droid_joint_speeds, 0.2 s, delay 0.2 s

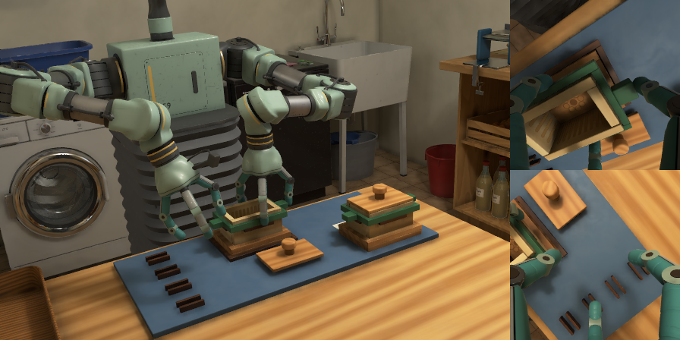R joints 104 38 -112 99 -101 62 -68, 571 -136 136, 24 29 -93, 38 -91 -19, 92, tips 0 -54 147, 46 27 147, -47 27 147. L joints 76 21 -78 102 -145 124 125, 470 58 87, 0 1 -100, 0 100 1, 112, tips 0 59 147, 56 -33 147, -58 -34 147. Torso joints 341. Base. Camera 1539 -467 622, -85 40 -35, 45 89 -8

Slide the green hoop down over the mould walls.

[-0.07, -0.23, 0.03, -0.08, -0.07, -0.03, 0.21, 0.35, 0.000, 0.000, 0.000, 0.000, 0.000, 0.000, 0.000, 0.000, 0.000, 0.02, 0.02, 0.01, 0.05, -0.01, 0.00, 0.02, 0.16, 0.000, 0.018, 0.000, 0.014, -0.012, 0.000, -0.011, -0.012, 0.000, 0.000, 0.000, 0.000, 0.00]
